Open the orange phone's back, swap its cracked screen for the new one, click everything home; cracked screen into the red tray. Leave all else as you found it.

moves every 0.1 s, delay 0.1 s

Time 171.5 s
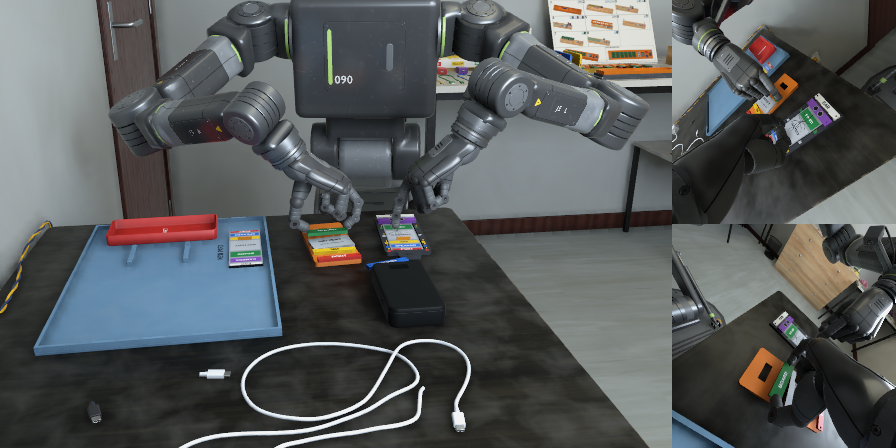C520 R495599508499600500597500523033t518516613i514584613m507545563r490543556l478542551e417563550 L538594503511599500599489504000t533423594i528391622m506459564r490463559l478463555e617562545

Rt500500502i500502502
Ri499503503 L500499501
Rt500499504i500504504m500500501
Rt498496503i500501503m500499505r500498504l500500503
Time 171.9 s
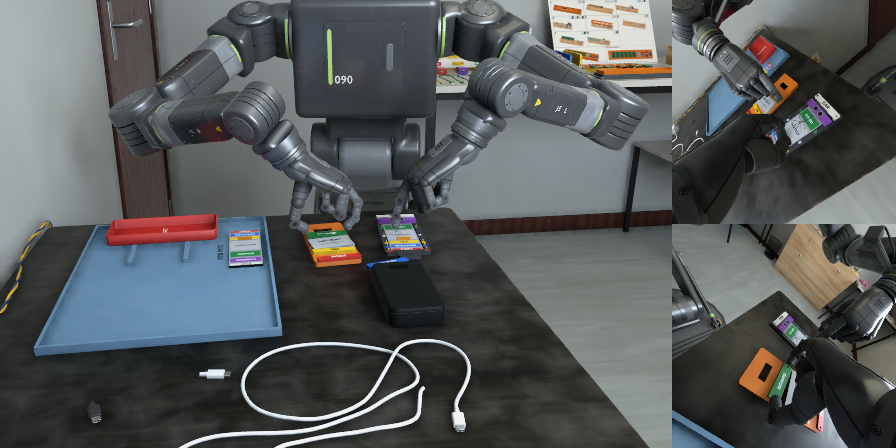C520 R495599508499600500597500523035t518515614i514585615m507545563r490543556l478542551e417563550 L538594503511599500599489504000t533423594i528391622m506459564r490463559l478463555e617562545

Rt498495502m500499506r500499504l501498505
Rt498496500i501498500m500500506r500500505l501498506
Rt498497500m500500506r500499505
Ri500499500m500500505r500499505
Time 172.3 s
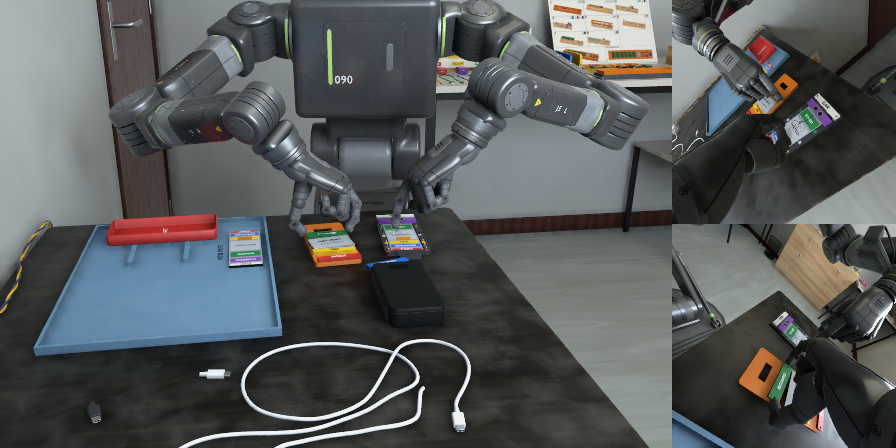C520 R495599508499600500597500523040t516511617i515586618m507544569r490541561l478540556e417563550 L538594504511599500599489504000t533423594i528391622m506459564r490463559l478463555e617562545

Rl500500502
Rt500499500
hold
R500498502t500502497i500498497l501499501 L501499501
R504493507500501500500t500506500i501494500l501499500 L507499500500499500500
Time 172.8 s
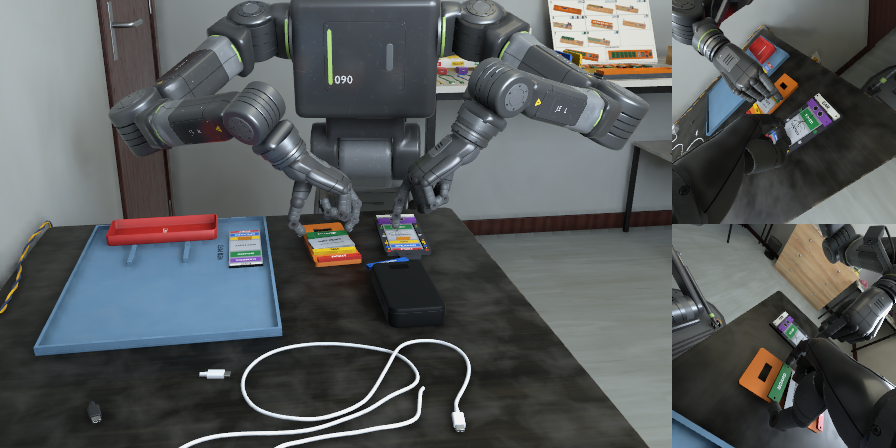C520 R495599508499600500597500523041t515509617i515585618m507544574r490540566l478540559e417563550 L538594504511599500599489504000t533423594i528391622m506459564r490463559l478463555e617562545

R510489513500502500500t500501498i500498498l501499500 L512499499500498500500
R519490524500504500500t500505499i500494499 L510499499500498500500
R528495533500506500500t501512498i501488497m500500497r500500497l500500498
R536499533500507500500t500498499i500503499m500500501r500500501l500500501 L501499501
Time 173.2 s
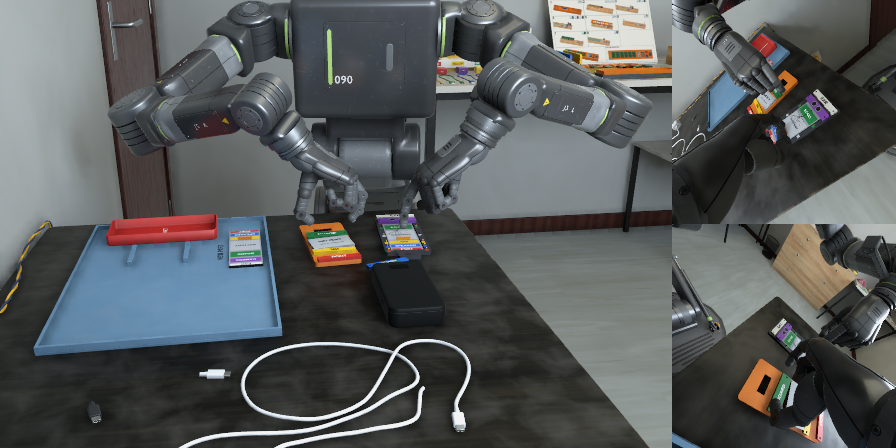C520 R499596513499600500598500521035t515513615i515580616m507544574r490540566l479539559e416563551 L542594503511599500599489506000t533423594i528391622m506459564r490463559l478463555e619561547

R542500525500507499500r500500501l500500501
R545499515500507499500i499508500
R544499508500506500500e529501484
R534500503500504500500
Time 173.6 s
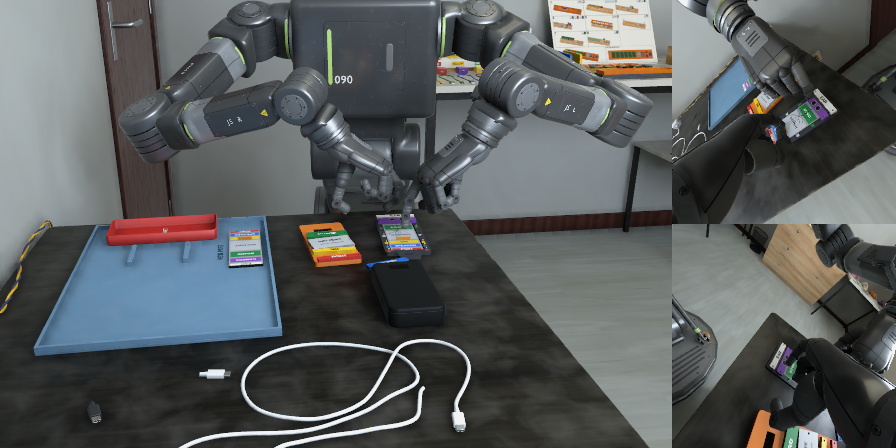C520 R515596524500600500599500511037t515512614i515582615m507544574r490540566l479539560e423566548 L542594503511599500599489506000t533423594i528391622m506459564r490463559l478463555e620561547

R523502502500503500500
R511502502
hold
hold
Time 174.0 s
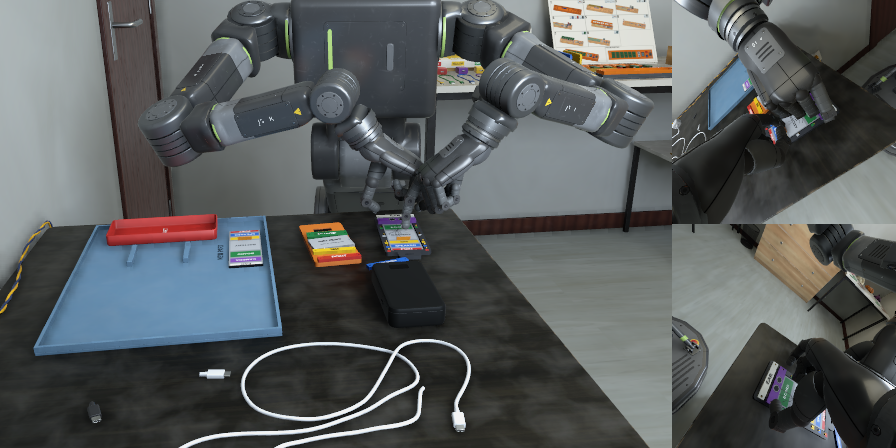C520 R525597525499600501600501506037t515511614i515583615m507544575r490540566l479539560e431566545 L542594503511599501599489506000t533423594i528391622m506459564r490463559l478463555e620561547

hold
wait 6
R499500500
hold
R499499501
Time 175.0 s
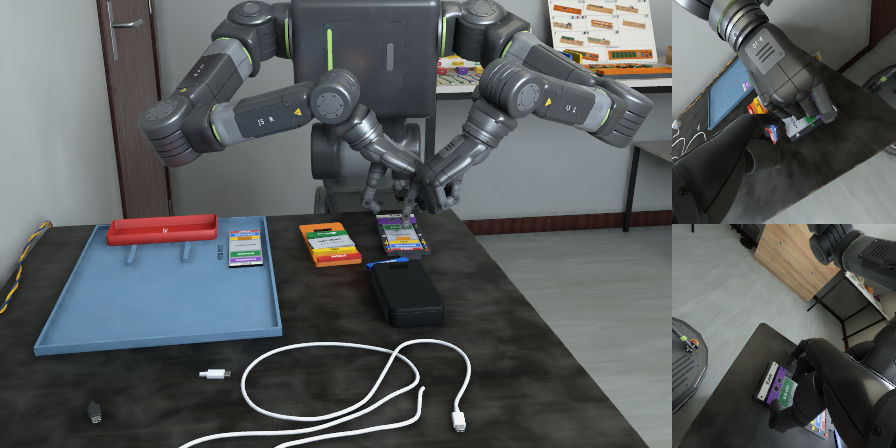C520 R525597524499600501600501506037t515511614i515583615m507544575r490540566l479539560e430567545 L542594503511599501599489506000t533423594i528391622m506459564r490463559l478463555e620561547

hold
hold
R499502501499501499500
R499505500
R499507501
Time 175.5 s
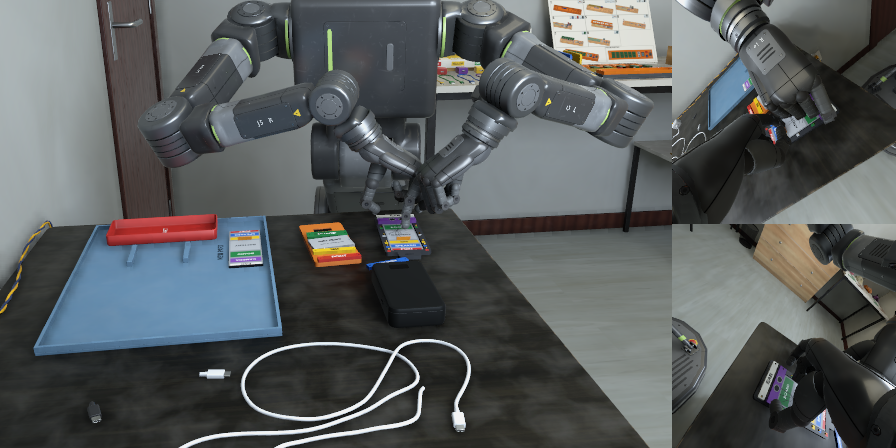C520 R525598524500600500600500505037t515511614i515583615m507544575r490540566l479539560e430567545 L542594503511599500599489506000t533423594i528391622m506459564r490463559l478463555e620561547

R499506501
R499506501
R499505500
R500503501
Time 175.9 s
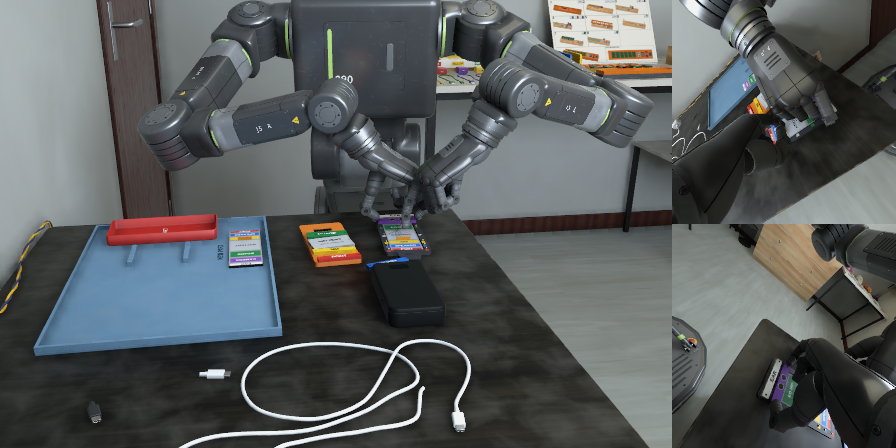C520 R525601524500600500600500505038t515511614i515583615m507544575r490540566l479539560e430568546 L542594503511599500599489506000t533423594i528391622m506459564r490463559l478463555e620561547

R500502501t500506499i501494499m500500499
R500503501m500500498r500500499l500500499
R499504501r500500498l500501498
R499505501m500500498
R499506501i500496500
R499507501r500500499
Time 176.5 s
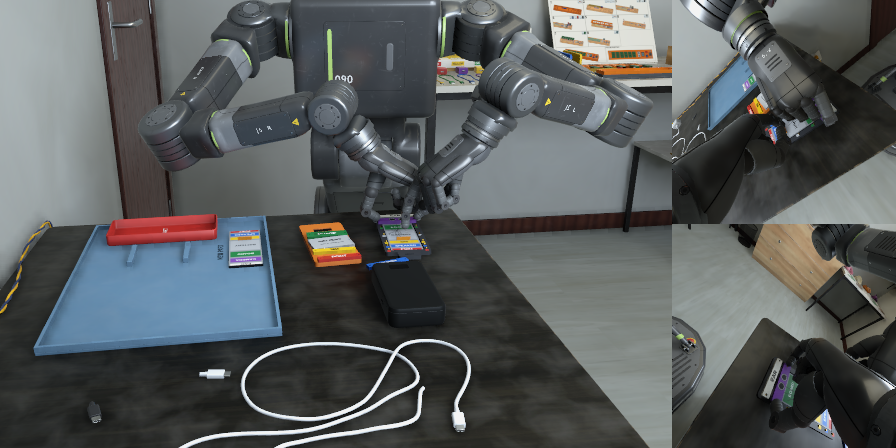C520 R525601524501600500600499505036t515511613i515581614m507544572r490540564l478540558e430569546 L542594503511599500599489506000t533423594i528391622m506459564r490463559l478463555e619561547

hold
R499505501
R499503501
R499501501
R499499501
R499499501
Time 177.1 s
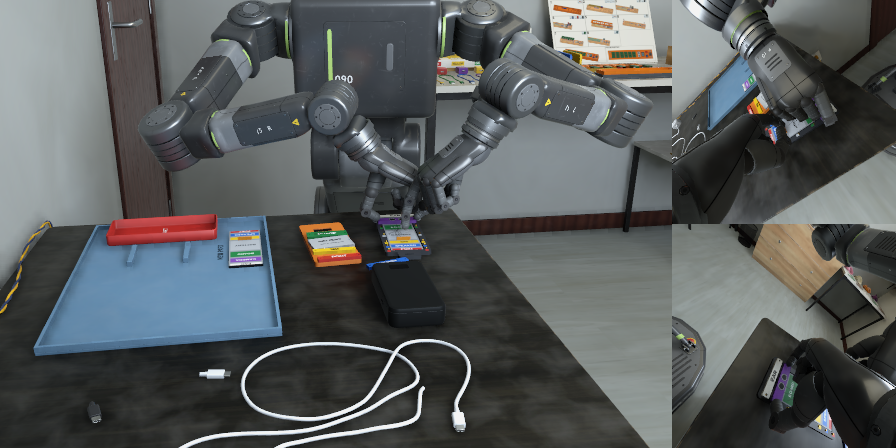C520 R525601524501600500600499505036t515511613i515581613m507544572r490540564l478540558e430569546 L542594503511599501599489506000t533423594i528391622m506459564r490463559l478463555e619561547

R499498501
Rt500506499i501495499m500500499l501500499
R500498501i501494499
Rt500507498i501493498r500501499
Rt500508498i501492498
R499498501i501491498m500500499
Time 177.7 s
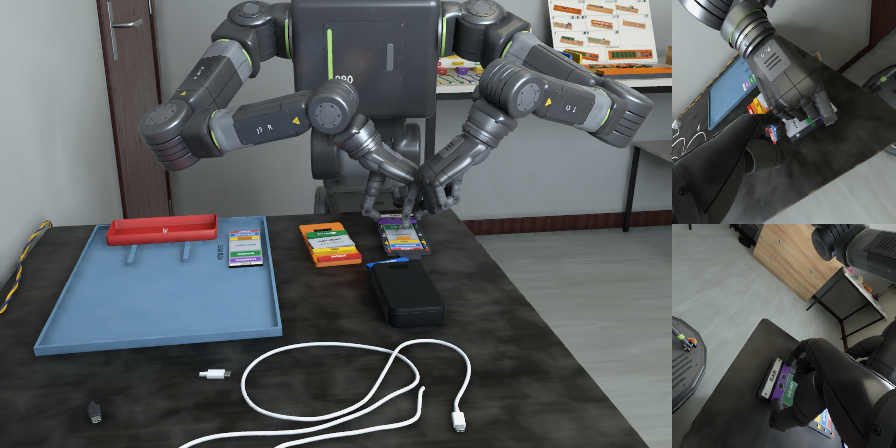C520 R525600524500600500600500505035t516512613i515581614m507544571r490541563l479540557e430569546 L542594503511599500599489506000t533423594i528391622m506459564r490463559l478463555e620561547

Rt500510499r500500499l500500499
Ri501490498
Rt500511498i501489497
Rt501512498i502488498m500500499
Rt501513497i502487497 L499502501
L499507501
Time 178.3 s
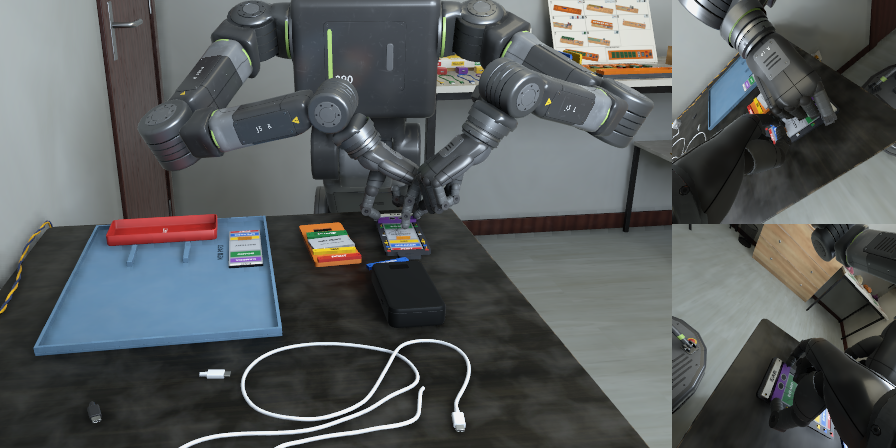C520 R525600524500600500600500505035t516512613i515581614m507544569r490541562l479540556e430569546 L542594503511599500599489506000t533423594i528391622m506459564r490463559l478463555e620561547

Rt500515497i501486496r500500499 L500511501
Ri502485496l500500499 L500511501
Rt500516497i502484496m500500499 L500509501
L501508501
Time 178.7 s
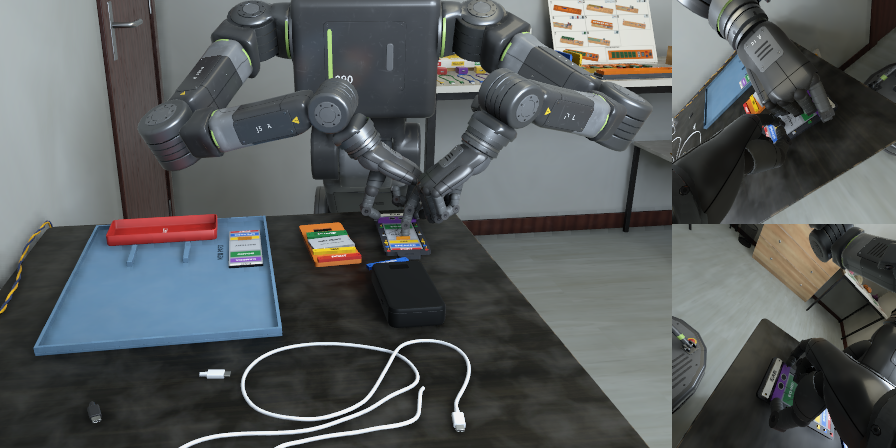C520 R525600524500600500600500505035t516512613i515581614m507544569r490541561l478540555e430569546 L542598503511599501599489506000t533423594i529390621m506459564r490463559l478463555e620563548

Rt501518496i502482495r500501499 L502509501
L503512501
Rt501520496i503481495 L503515501
L504517502
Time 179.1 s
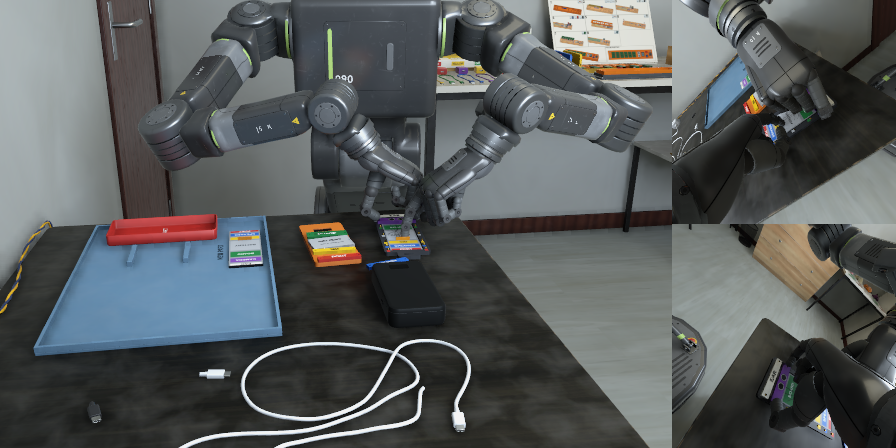C520 R525601524500600500600500505035t515512613i515581614m507544568r490541560l478540555e430569546 L543599503508600500599492506000t533423594i530388620m506459564r490463559l478463555e620564549

Rt501522495i503480494m500500499l501501499 L503518502i498504502
Li498505502
Rt502524494i503479493r500500499
R500497501 Li497507503
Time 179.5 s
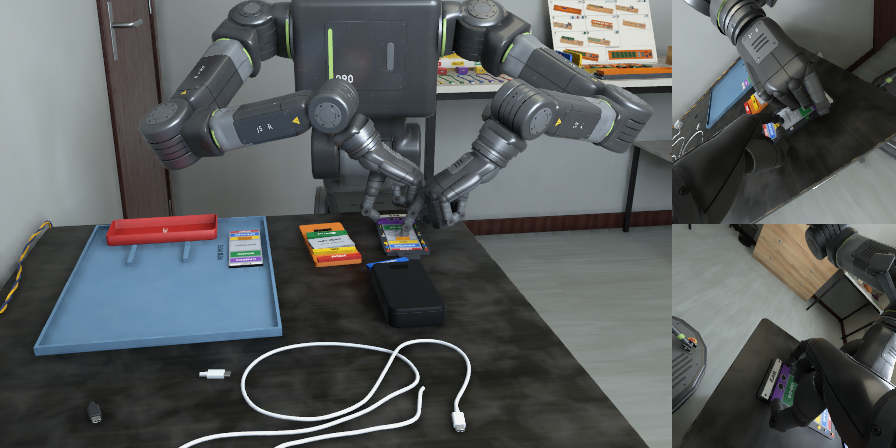C520 R525601524500600500600500505035t515512613i515580614m507544567r490542560l479541554e430569546 L543600503504600500600496506000t533423594i531383618m506459564r490463559l478463555e622565551

Rt502525493i504477492m500500499 Li497511505
R500496501 Li496513506
Rt502527493i504476492l500500499 Li496515506
hold
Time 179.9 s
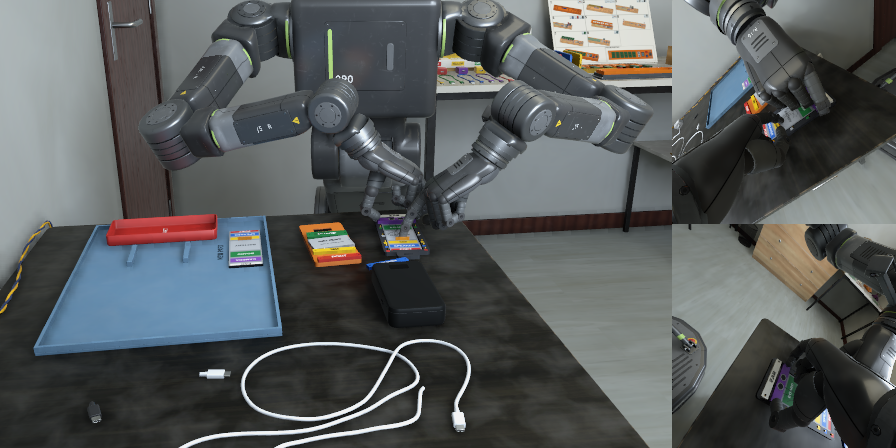C520 R525600524500600500600500505035t515512613i515580614m507544566r490541560l479541554e430569546 L543601503504600500600496506000t533423594i530383618m506459564r490463559l478463555e622565551

Rt503528492i504474491r500501499 Li496513505
R500498500 Li496514505
Rt503529491i504473490m500500499 Li496517506
R499498499 Li496519507
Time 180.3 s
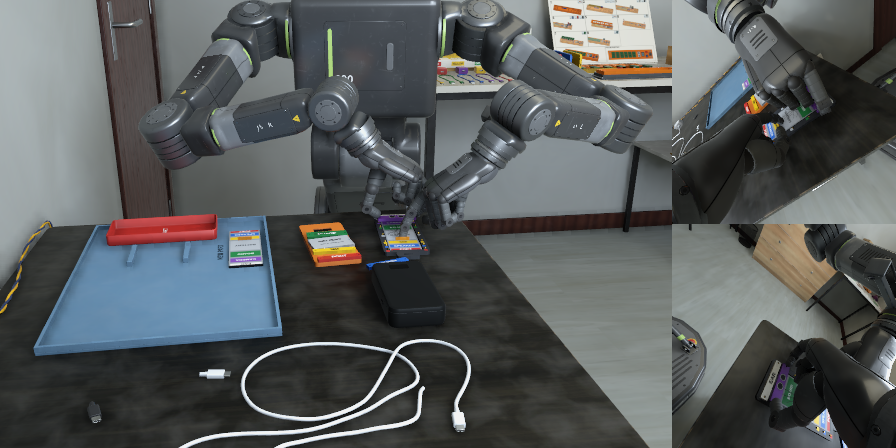C520 R525599525500600500600500505035t516512613i516580614m507544566r490542559l479541553e430568546 L543600503504600500600496506000t533423594i530383618m506459564r490463559l478463555e622565551

Rt502531491i504472489 Li496520507
R499498500t502531490i504471488r500500499 Li496520507
Li496519506
Rt502533489i504469487m500501499l500500499 Li496520506
Li496521506
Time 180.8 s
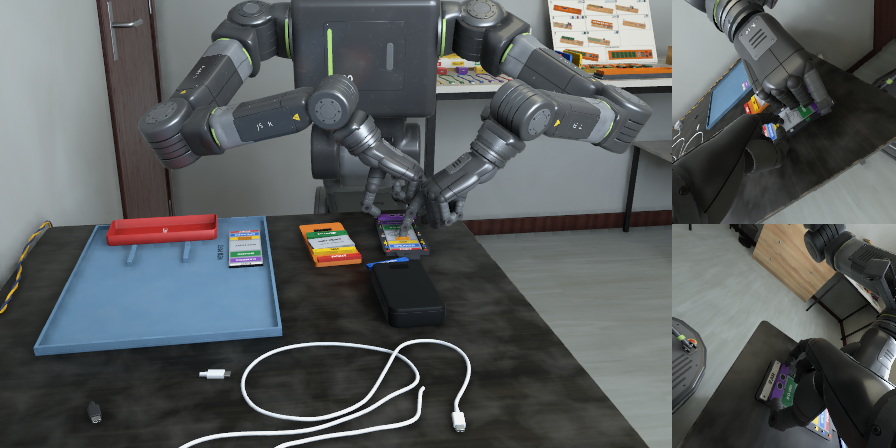C520 R525599525500600500600500505035t516512613i516581614m507544566r490542558l479541553e430568546 L543600503504600500600496506000t533423594i530385619m506459564r490463559l478463555e622565551

Rt502534488i504468486
Li496521506
Rt503536487i506467486r499500499 Li496522506
hold
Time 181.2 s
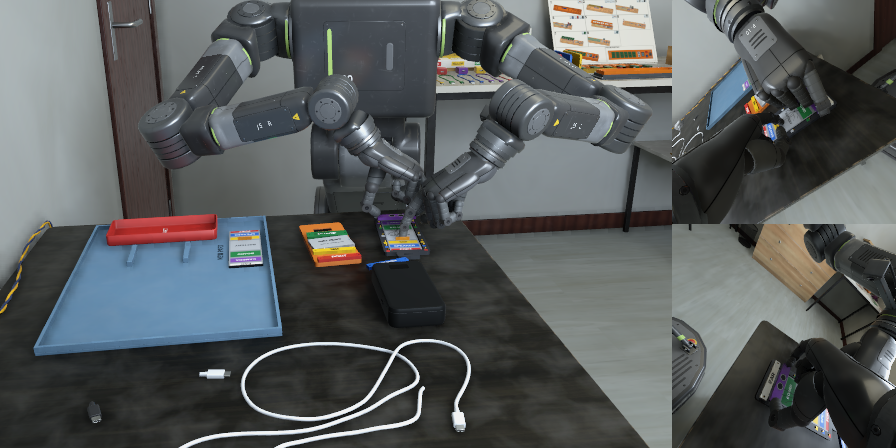C520 R525599525500600500600500505035t516512614i515580614m507545565r490542558l478541552e430568546 L542600503504600500600496506000t533423594i529386619m506459564r490463559l478463555e621565551

Rt503537485i507466484m500500499r500501499l500501499 Li496523507
hold
R500500499t502538484i507465483 Li495524507
R500500498 Li495526507
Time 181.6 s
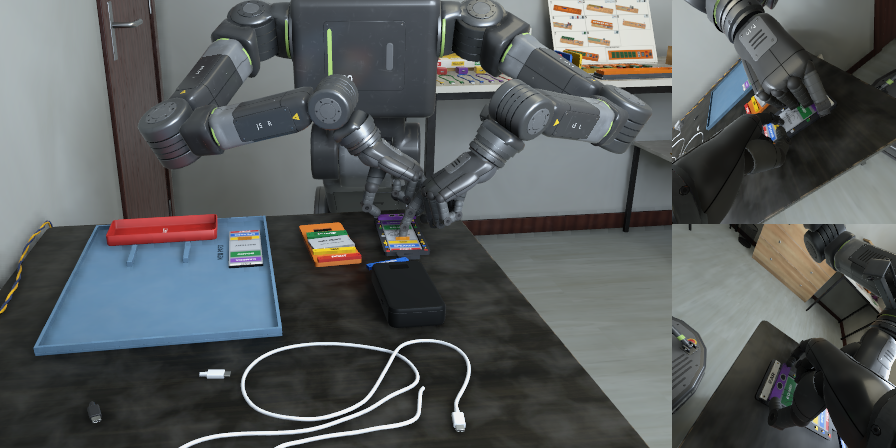C520 R525599525500600500600500505035t518513614i515581614m507545564r490543557l478542551e430568546 L542600503504600500600496506000t533423594i529386620m506459564r490463559l478463555e621565551

Rt501538483i507463482m500500499
Li495527507
Ri507461481r499500499
Li496527506
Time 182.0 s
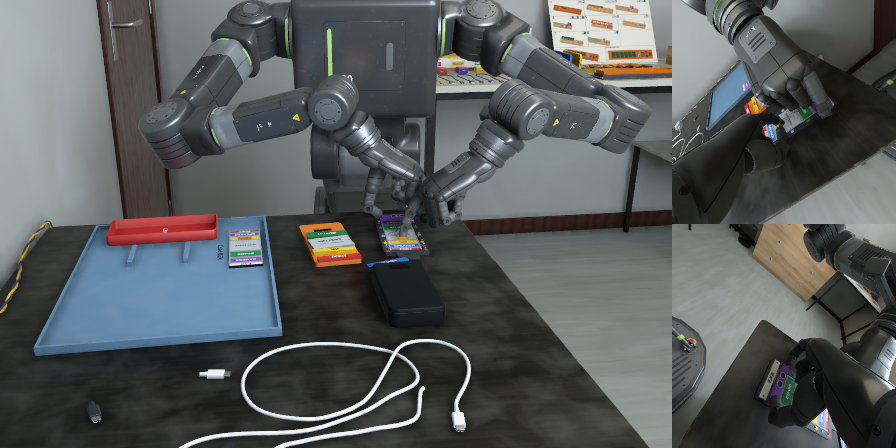C520 R525599524500600500600500505034t517515614i517583614m507545563r490543557l478542551e430568546 L542600503503600500600497506000t533423594i529387620m506459564r490463559l478463555e621565551

R499498500 Li496527506
R495491500500499500500 Li496528506
R487485499500498500500 L505515501i496528506
R473487498500495500500 L501513501i495529506
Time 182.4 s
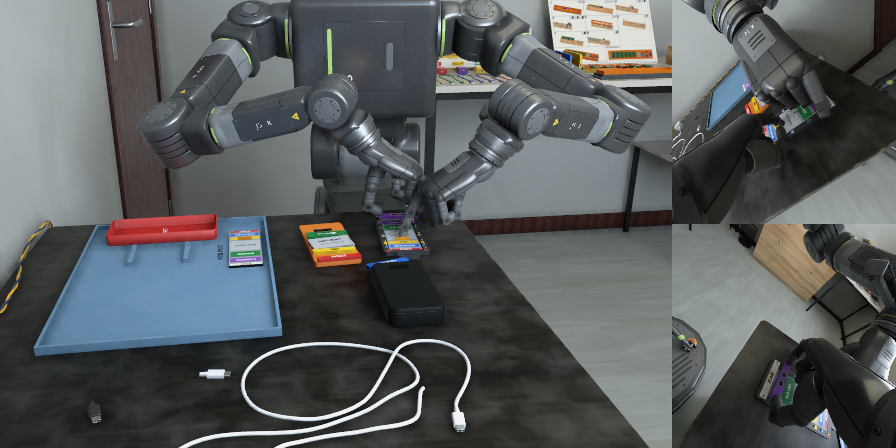C520 R524598524500600500600500506033t517516613i514584613m507545563r489543556l478542551e430568546 L542600503503600500600497506000t533423594i529388621m506459564r490463559l478463555e621565551

R459494497501493500500 L496510501i495529506
R451499492501491500500 L493507500i495529505
R450500486501491500500 L491506500
R454501480500491501500t501535485i508458481 L492505500i496523503
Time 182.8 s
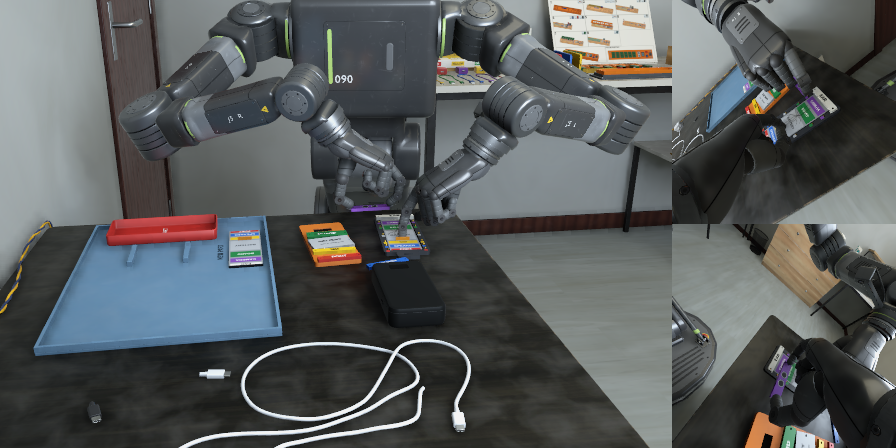C520 R510595523501600500599499514033t517516613i514584613m507545563r489543556l478542551e420565549 L539599503504600500600496506000t533423594i528396623m506459564r490463559l478463555e619565549

R461502479500492501500 L494503499i497515502
R475508485 L495501499i498509501
R487513492500497500500 L496497500i498503501
R497511499 L498491501i499498500
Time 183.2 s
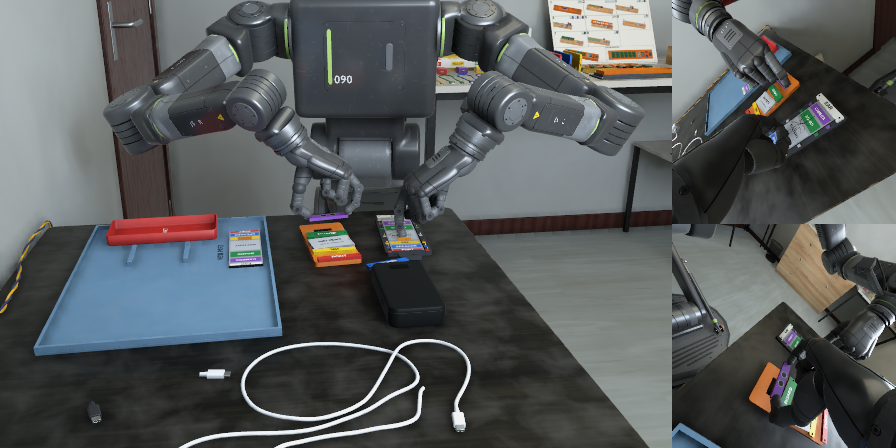C520 R494596515500600500597500525033t517516613i515584613m507545563r489543556l478542551e413563553 L536598503508600501599492506000t533423594i526411626m506459564r490463559l478463555e616565546

R500504501 L500486502i500494500
L506488506i502486497
L511494510i503484496
L514499511i503486496
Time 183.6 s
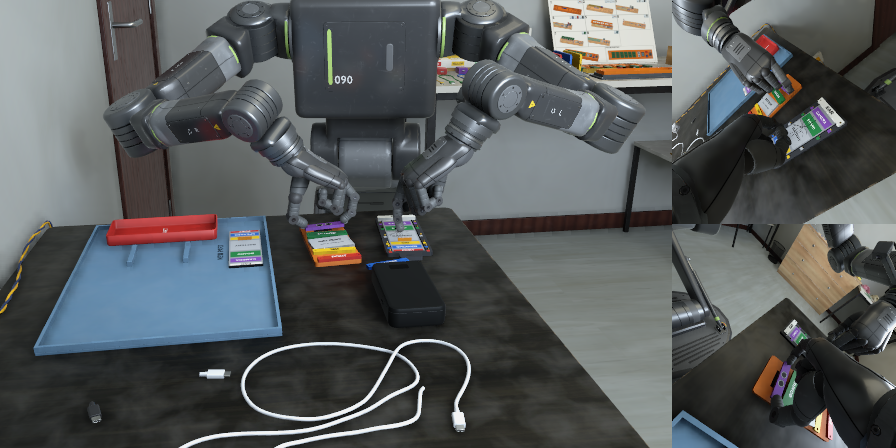C520 R494599514500600500597500526033t516516613i515584613m507545563r489543556l478542551e413564553 L536594503511599500599489506000t533423594i526405625m506459564r490463559l478463555e616563545

L514500510
L509500507500501500500
hold
Li500499500
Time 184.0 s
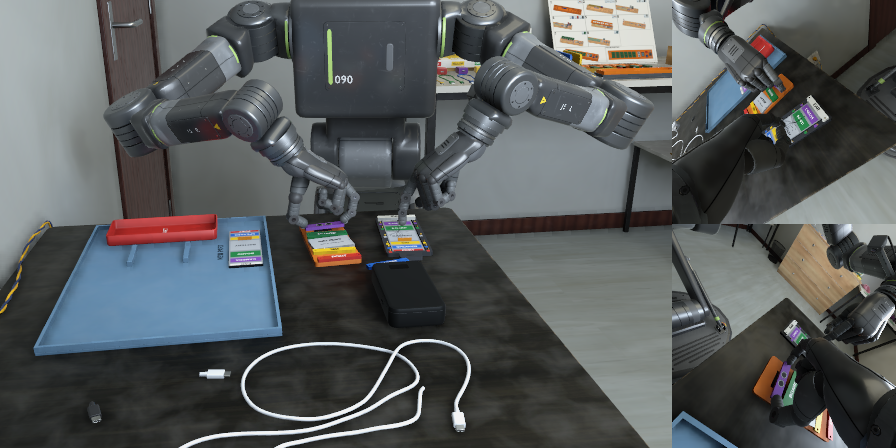C520 R494599514500600500597500526033t516516613i515584613m507545563r489543556l478542551e413564553 L541594507511599500599489506000t533423594i529391621m506459564r490463559l478463555e621562549

hold
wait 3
R500499502
hold
Rt501535484
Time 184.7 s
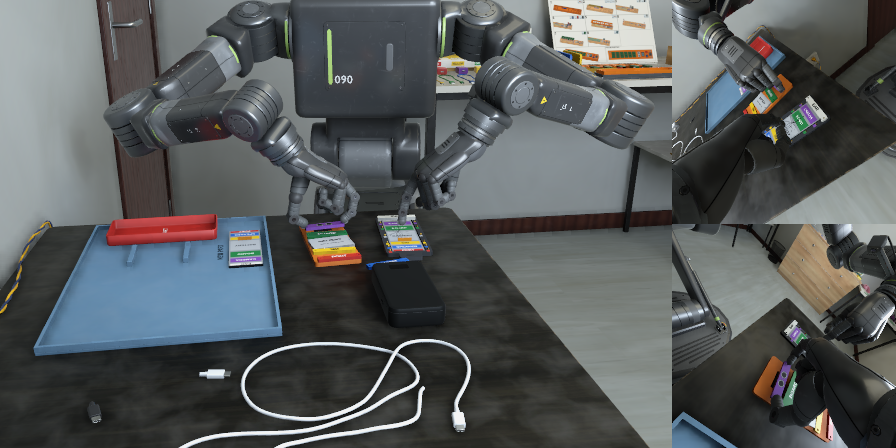C520 R494599514500600500597500526033t516516613i515584613m507545563r489543556l478542551e413564554 L541594507511599500599489505000t533423594i529390621m506459564r490463559l478463555e621562549

hold
hold
Rt501519494i503476494
Rt501500500i500499500
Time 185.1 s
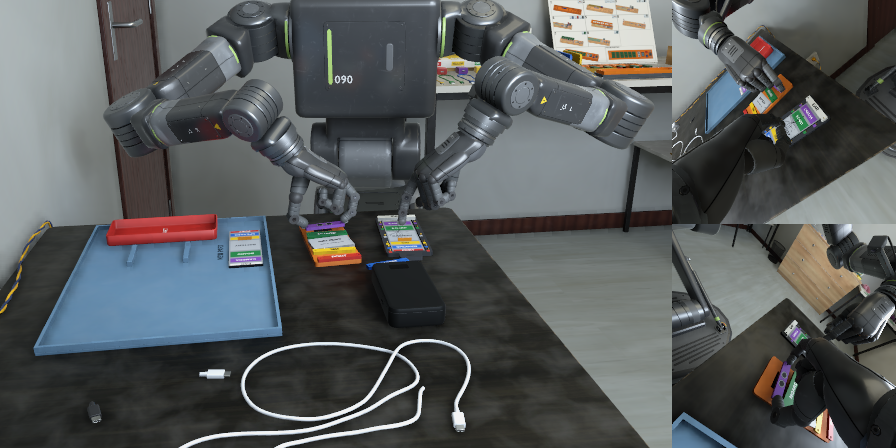C520 R494599515500600500597500526033t515516613i515584613m507545563r489543556l478542551e413564554 L541594507511599500599489506000t533423594i529390621m506459564r490463559l478463555e621562549

Rt501500502i500502502
Rt501500503i500503503
hold
Rt500496501i500501502m500499505r500498503l501498502
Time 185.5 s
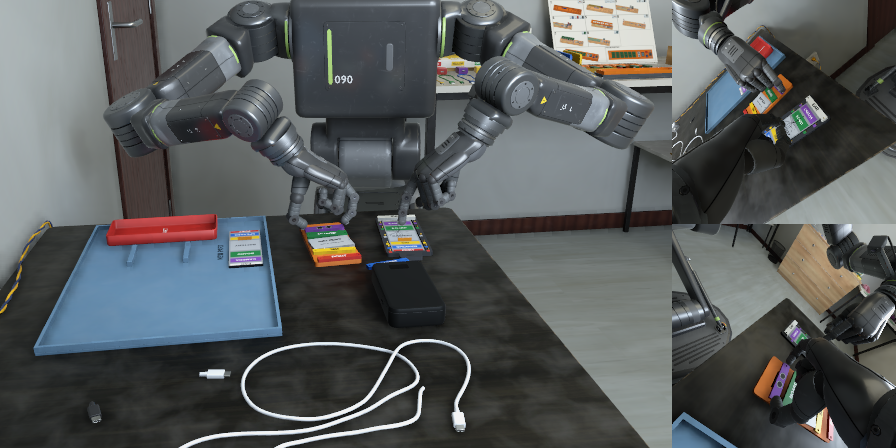C520 R494599515500600500597500526035t516515616i515586616m507545563r489543556l478542551e413564554 L541594507511599500599489505000t533423594i529390621m506459564r490463559l478463555e621562549

Rt499495501i499499502m500498507r500498506l500499503
Rt499495501m500498507r501498506l501498506
Ri500499500m499500506r500500502
Rt500498500r500500502l500500503
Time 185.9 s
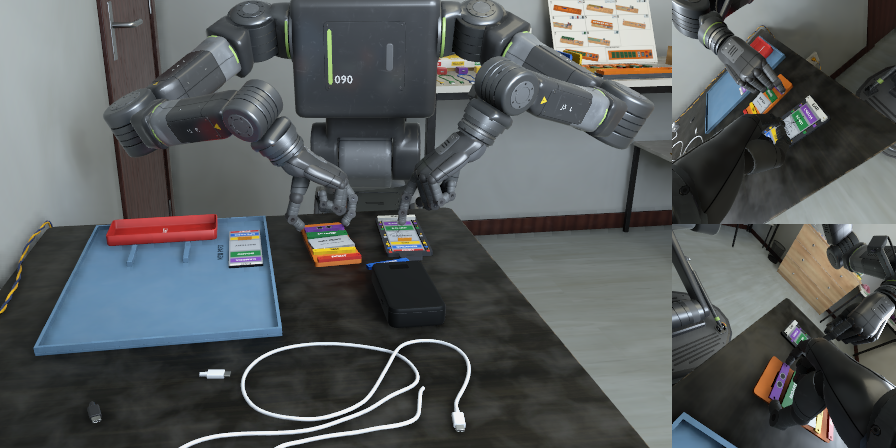C520 R494599515500600500597500526039t515510617i515586618m507542570r490540562l478539556e413564554 L541594507511599500599489505000t533423594i529390621m506459564r490463559l478463555e621562549

Rm500501503r500500502l500500502
R501498502t500501496i500498497r500500504l500500502
R505494505500501500500t500505500i500494500r500500502 L501499500500499500500
R511489511500503500500t500501498i500498498r500500502 L503499498
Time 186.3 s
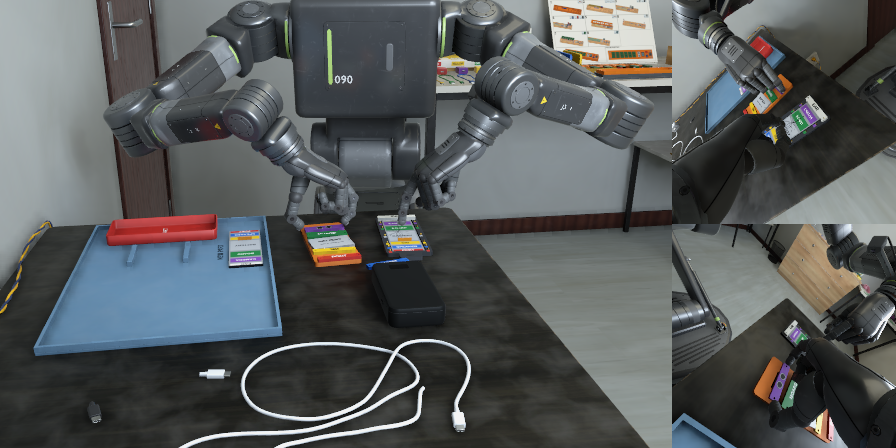C520 R494599515500600500597500526039t515510615i515584616m506544574r490540565l478539559e413564554 L541594507511599500599489506000t533423594i529390621m506459564r490463559l478463555e621562549

R522490520500505500500e502497497 L503499498500499500500
R531495527500507500500
R540498526500507500500t500499499
R544499520500508500500
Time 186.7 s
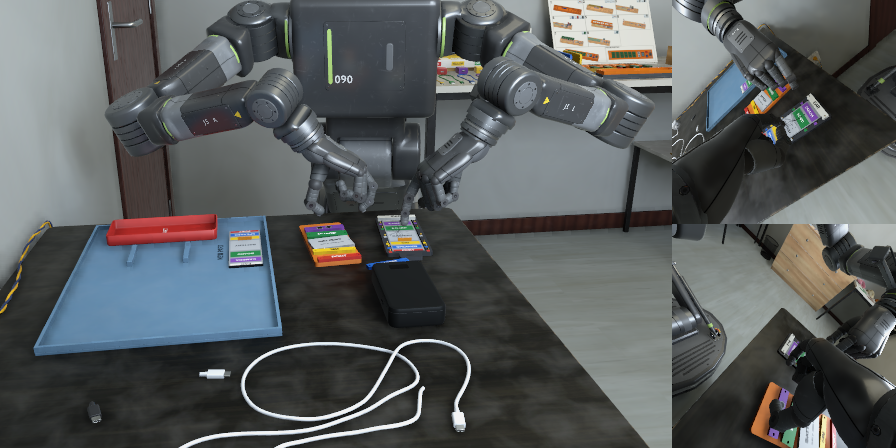C520 R504596523500600500598500518037t516511614i515583615m506544574r490540566l478539559e414564553 L542594506511599501599489507000t533423594i529390621m506459564r490463559l478463555e621562549

R546499512500508500500
R543499506500507500500
R533501503500505499500
R521502501499503499500
